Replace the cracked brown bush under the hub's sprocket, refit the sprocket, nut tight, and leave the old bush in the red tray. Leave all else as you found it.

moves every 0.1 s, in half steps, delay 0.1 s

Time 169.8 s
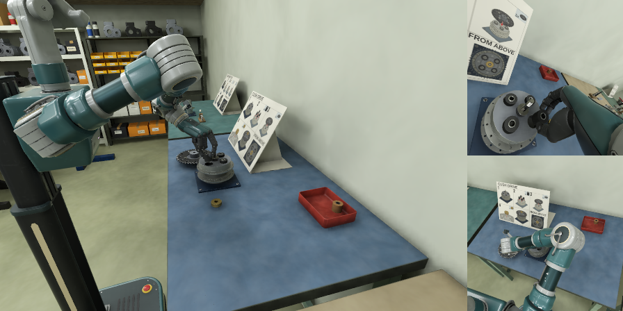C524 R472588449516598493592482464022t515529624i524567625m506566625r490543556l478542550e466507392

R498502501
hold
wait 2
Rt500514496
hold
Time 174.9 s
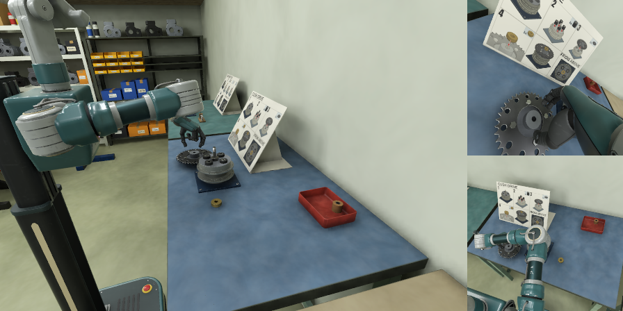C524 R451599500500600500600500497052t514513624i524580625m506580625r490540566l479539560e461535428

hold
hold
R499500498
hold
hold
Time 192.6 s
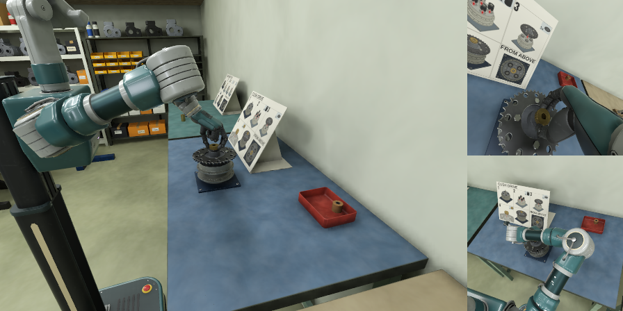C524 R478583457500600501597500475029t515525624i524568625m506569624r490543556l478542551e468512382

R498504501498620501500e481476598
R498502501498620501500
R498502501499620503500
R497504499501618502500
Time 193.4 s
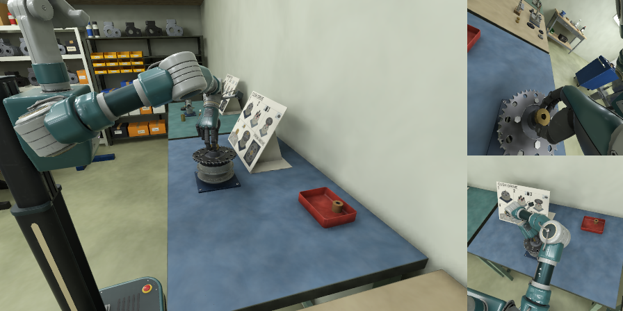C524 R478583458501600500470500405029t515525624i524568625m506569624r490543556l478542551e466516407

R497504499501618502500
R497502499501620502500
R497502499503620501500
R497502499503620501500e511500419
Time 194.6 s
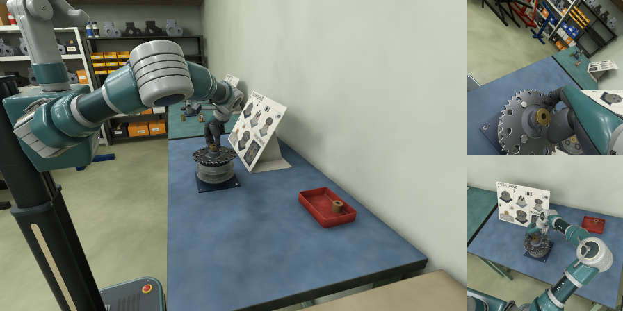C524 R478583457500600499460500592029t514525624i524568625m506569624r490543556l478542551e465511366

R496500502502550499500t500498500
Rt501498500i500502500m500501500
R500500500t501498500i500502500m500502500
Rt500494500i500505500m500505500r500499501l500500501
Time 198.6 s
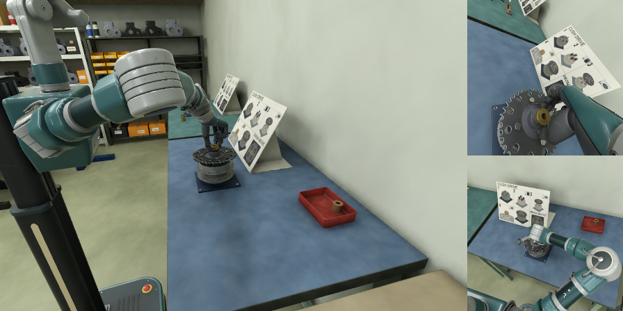C524 R478584457501600499545500589033t515523624i524571626m506571626r490540566l479539560e463513356

R496500502501574502500t501517496i499491498m500491497e510498528
R496500502501600502500t502516496r500500497
R498500501501612502500t503516496i499490497m499491497r500500497l501500497
R498500501500616500500
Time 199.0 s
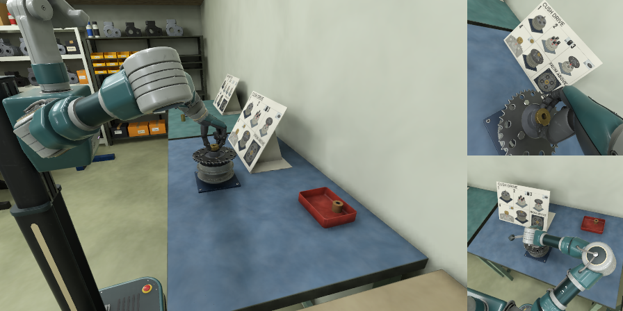C524 R478584457499600500583501556028t514526624i524569626m507569625r490540563l479539557e465513361

R498500501499620498500r500500497
R496500502498620501500i498491498r500500497l500500498
R496500502498620501500e501496613
R498502501498620501500
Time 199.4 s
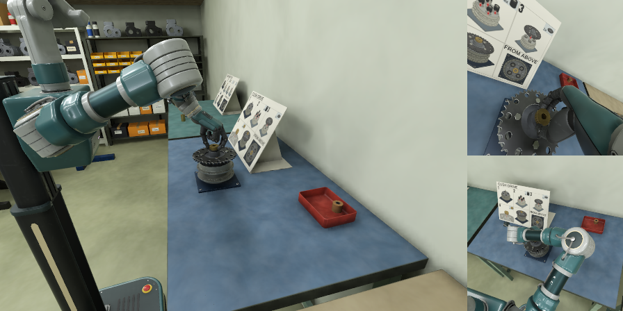C524 R478584457500600501598501479028t515525624i524568625m506568625r491540559l479539554e467509382

R497502499498620501500m500493498r500501498l500501499
R497500499499618503500
R496502500499618503500
R496502500498618501500r499501499l500501499
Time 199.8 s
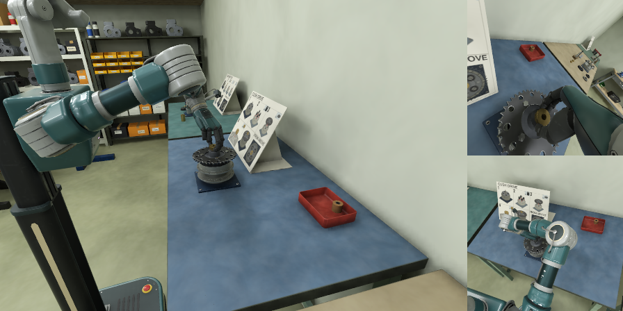C524 R478584457500600501552501414028t515525624i524568625m506568625r491541557l479540552e467512399

R496502500500618500500
R497502499501618502500
R497502499501618502500t501517495r500502499l500501499
R497502499501618502500
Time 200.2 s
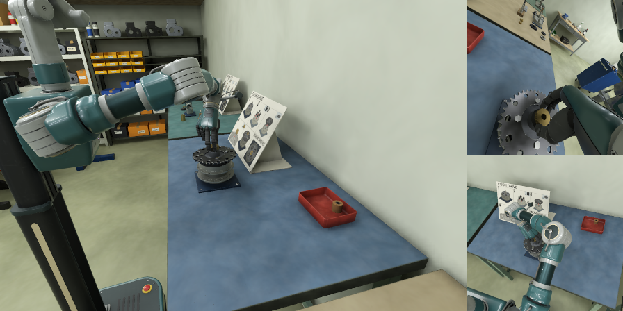C524 R478584457500600500473500404028t515525624i524568625m506568625r490541557l478541551e467519406

R497502499501618502500
R497502499503618501500
R496502500502618499500
R496500500502618499500e510500422
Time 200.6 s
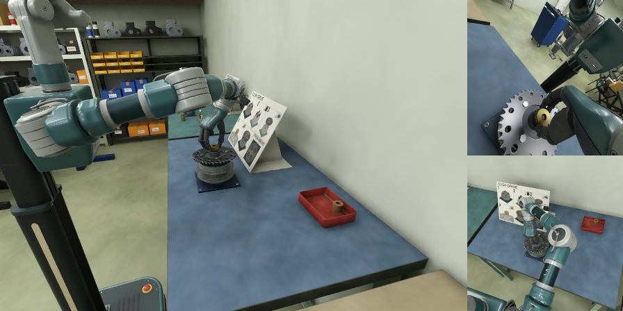C524 R478584457500600500412500453028t514525624i524568625m506568625r490543556l478542551e470523400

R498500501503618501500
R498500501503618501500
R498500501503620501500
R498500501502620499500
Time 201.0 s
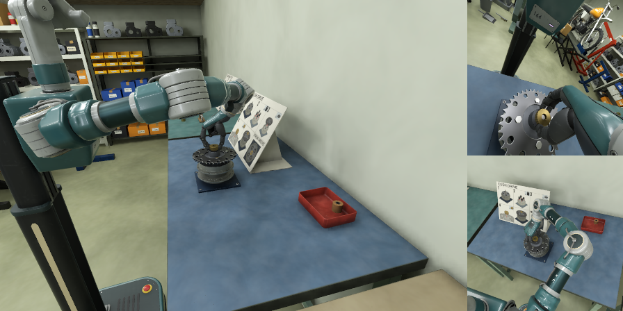C524 R478584457500600499405500531028t514525624i524567625m506568625r490543556l478542551e471523384

R498500501504618498500e472458401
R498500501504618498500t504516496i499493498m500494498
R498498501504606498500t502507499i499497499m500497499
R498498501502586499500t500499500i500499500m500499500
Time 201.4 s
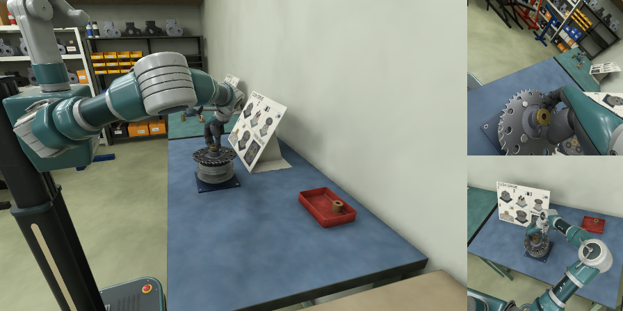C524 R478584457499600499457500590028t514525624i524568625m506568625r490543556l478542551e466515365

R498498501502556499500i500501500m500501500
Rt500498500i500501500m500501500
Rt500498500i500502500m500502500
Rt500496500i500504500m500504500
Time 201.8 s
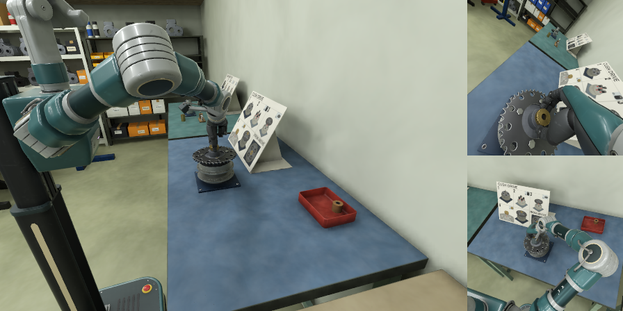C524 R478584457499600500489500599033t513523624i524570625m506570625r490543556l478542551e461505362

Rt501495500i500507500m500506500r500498504l500498504
Rr500499504l500499503
Ri500503500r500498507l501498506
R496500502499498498500r500500504
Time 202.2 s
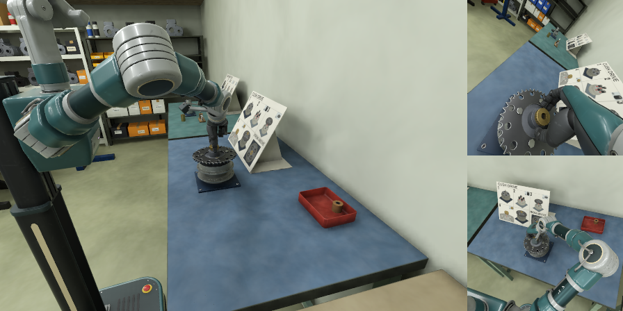C524 R478584457500600500488500599044t514518624i524577626m506576625r490542560l478540554e461505361

R496500502499476498500r500500504l500500503
R496500502500448500500r500500502l500500502
R500502500500418500500r500500502l500500502
R500502500498398501500
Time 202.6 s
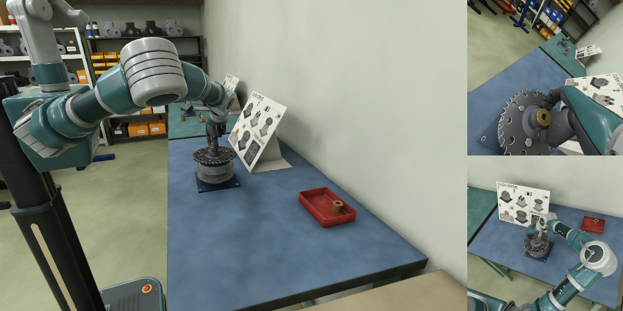C524 R478584457500600500466500594044t514518624i524577626m506576625r490541564l478540558e463510361

R497500503498386501500r500499501
R495500504500382500500r500499501
R494500502499380498500
R494500502497382499500r500500501
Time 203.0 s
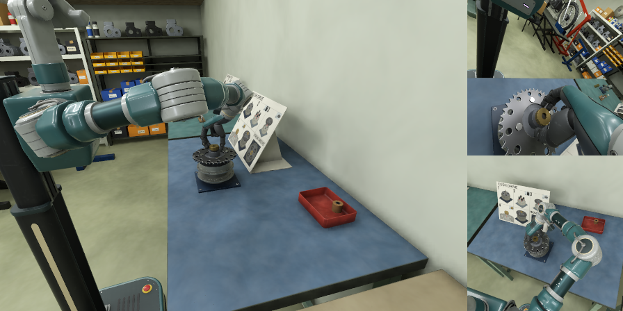C524 R478584457500600501410499543044t514518624i524577626m506576625r490540565l478539559e470522374

R494498502497382499500
R496500502497382499500e494500601
R496500502497382499500
R496500502497382497500e483480577
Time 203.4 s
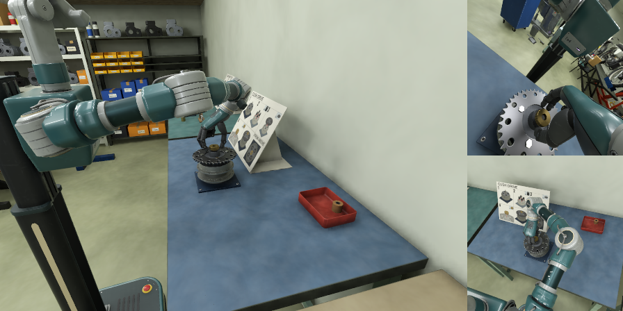C524 R478584457499600501407500464044t514518624i524577626m506576625r490540566l478539559e471524394

R496498502498382496500e479464562
R498498501498382496500e472442551
R496498502498382496500
R496498502498382496500
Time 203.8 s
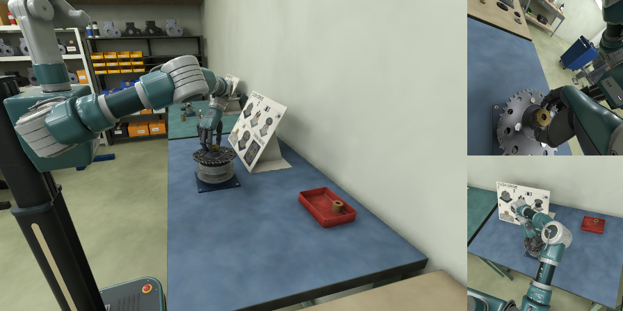C524 R478584457499600501461500408044t514518624i524577626m506576625r490540566l478539559e467518406

R498500501499382498500
R500498500499382498500e492466477
R498498501499382498500
R496498502499382498500
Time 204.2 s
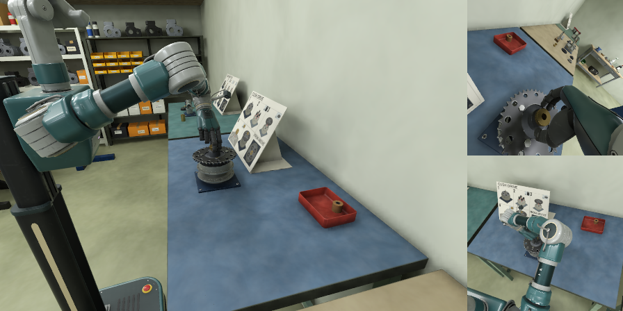C524 R478584457500600501541501409044t514518624i524577626m506576625r490540566l478539559e465511404

R496498502499382498500
R498498501499384498500
R497498499499384498500
R497500499500384500500
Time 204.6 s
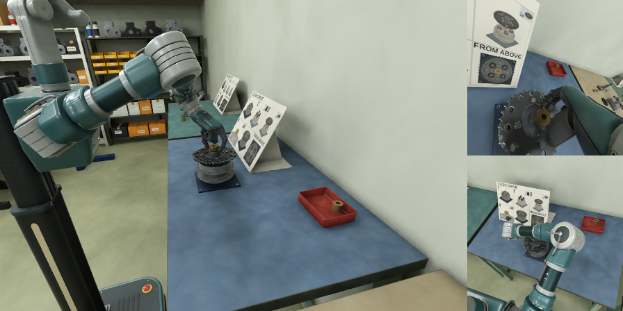C524 R478584457500600500594500467044t514518624i524577626m506576625r490540566l478539559e465506391

R497500499500382500500
R498498501500384500500t501502500i500497500m500498500
R498498501499390498500t501507501i500492500m500492500
R498500501500398500500t500505500i500494500m500494500e486522417
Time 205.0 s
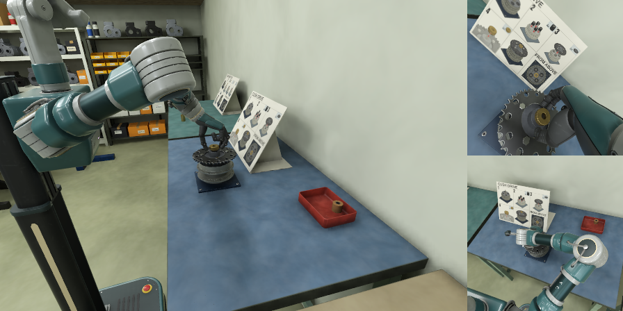C524 R478584457500600499589501545042t515518624i524575626m506575625r490540566l478539559e465509370

R500502500502408499500t500505499i499497499m500497499r500500499
R501498502503418501500t501511498i499495499m500496499r500500497l501500498e489514455
R499500503503456501500t501516496i499492498m500493497
R499498503501510502500r500500497l501500497
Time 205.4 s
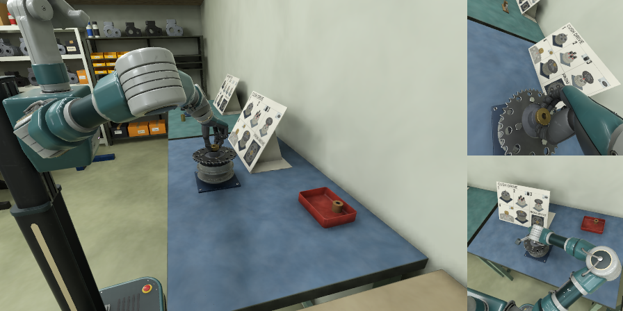C524 R478584457500600500547500588031t516525624i524570625m506570625r490540564l479539558e463513357

R496500502500560500500t500515496i499492498m500492497r500500497e509500520
R499500503500592500500m500492498l500500498
R499500503500610500500r500500497l500500498
R499500503500616500500r500500497l500500498
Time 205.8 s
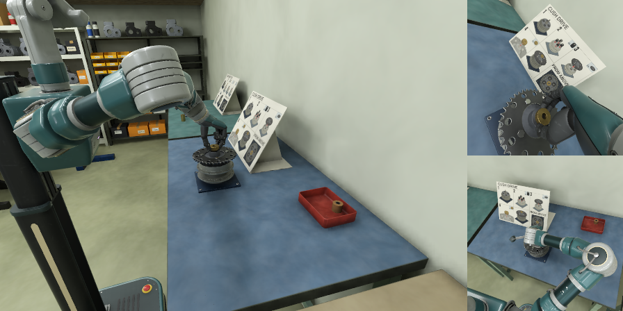C524 R478584457500600500579500561029t515526624i524569625m506570625r490540561l479540555e464512360

R498500501500618500500l500501498
R498500501500620500500r500501497l500501498
R498500501500620500500
R498500501498620501500e499502603
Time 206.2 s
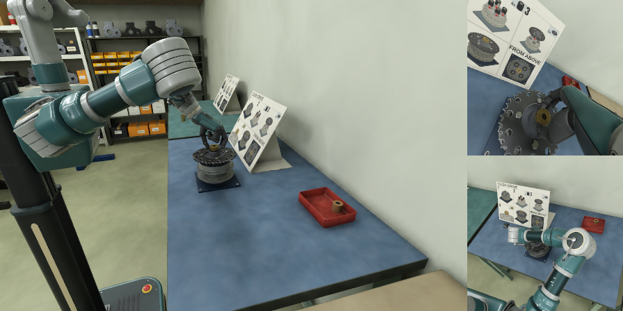C524 R478584457500600501599500485029t515525624i524569625m506569625r490541558l479540553e467509381

R497500499499618503500t502516496i499493499r499501499l500501499
R497500499499618503500
R497500499500618500500e506542559
R497502499500618500500r500501499l500501499
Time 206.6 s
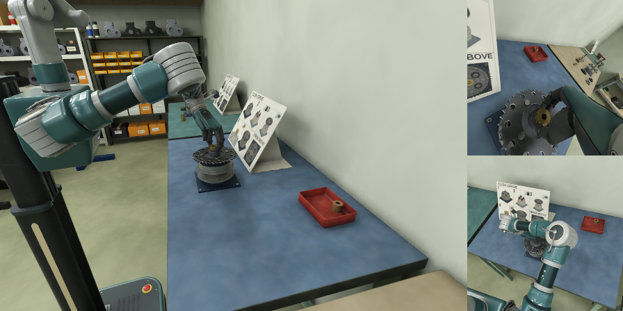C524 R478584458500600501557501418029t515525624i524569625m506569625r490542557l478541552e466511398

R497502497500618500500
R495502498501618502500
R496502500501618502500
R497502499501616502500e508524494
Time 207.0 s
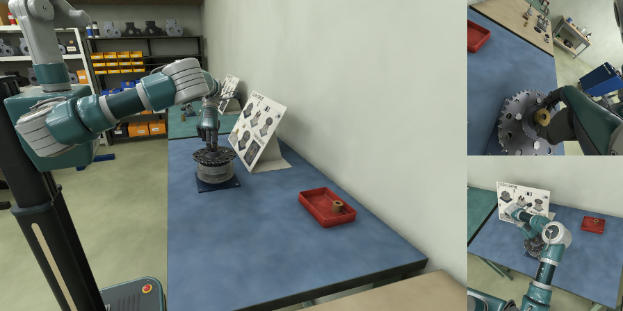C524 R478584458500600500479500402029t516525624i524568625m506569625r490542556l478542551e468519405

R497502499501616502500
R496502500502618499500
R496502500502618499500
R497500499502618499500
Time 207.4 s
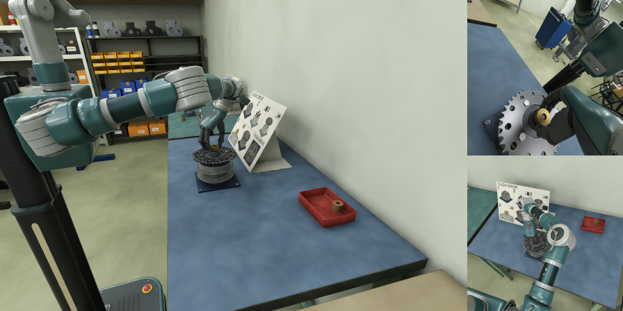C524 R478584457500600499415500448029t515525624i524568625m506569625r490542556l478542551e470523401

R497500499503618501500e507498412
R496500500503618501500
R496500500502618499500
R498500501502620499500
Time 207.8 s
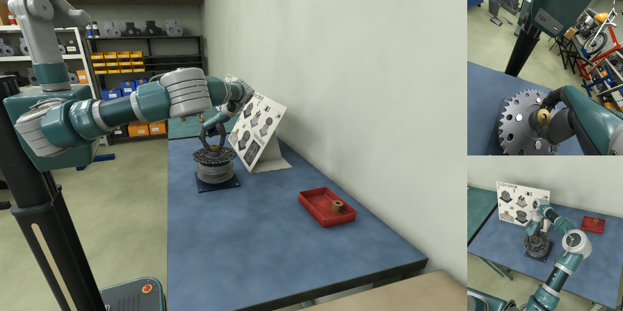C524 R478584457499600499403500525029t514525624i523568625m506569625r490542556l478542551e471522385

R498500501504620498500
R498500501504618498500e467450414
R498500501503610497500t502509498i500497499m500496499
R498500501503592497500t500501500i500499500m500499500
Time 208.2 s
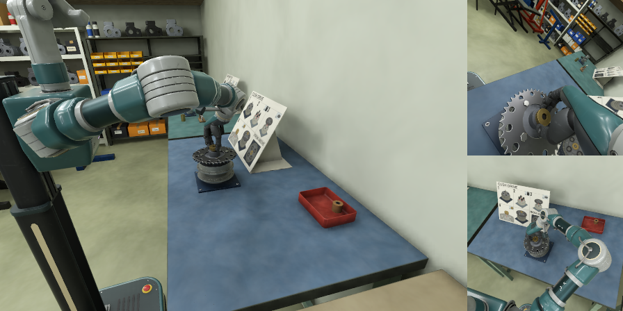C524 R478584457499600499452500587029t514525624i524568625m506569625r490542556l478542551e467516366

R498498501504566498500t500499500i500501500m500501500
R498498501502534499500t500498500m500501500
Rt500498500i500502500m500502500
Rt500497500i500502500m500502500
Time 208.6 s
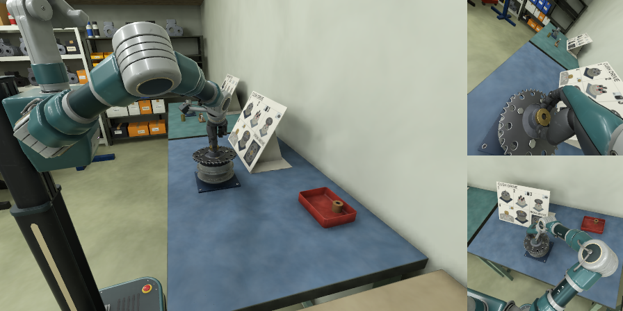C524 R478584457499600500489500599033t514523624i524570625m506571625r490542556l478542551e461504362

Rt501495500i500506500m500505500r500498502l500499501
Rm500504500r500498506l501498505
R496500502r500500505l501497505
Rr500500504l500499504
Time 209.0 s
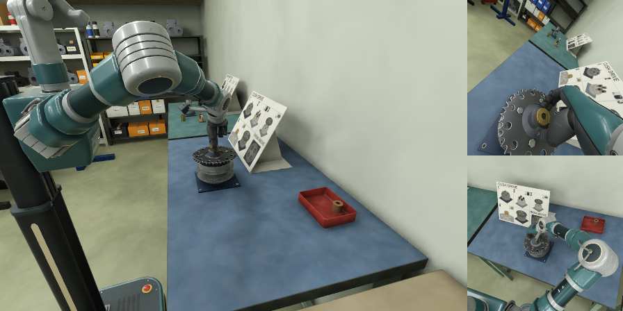C524 R478584457500600500489500599042t514519624i524575625m506576625r490540559l478541554e461504362

R496500502500484500500r500500502l500500503
R496500502500458500500r500500502l500500503
R498500501499426498500r500500502l500500502
R501500502499402498500r500500502
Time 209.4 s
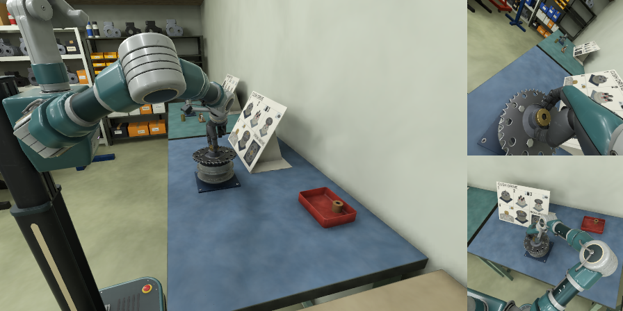C524 R478584457500600500471500596043t515518624i524576625m506576625r490541563l478540558e463508362

R499500503500388500500r500500502l501500501
R495500504498382501500r500500502
R494500502498380501500
R494500502497382499500r500499501l500499501
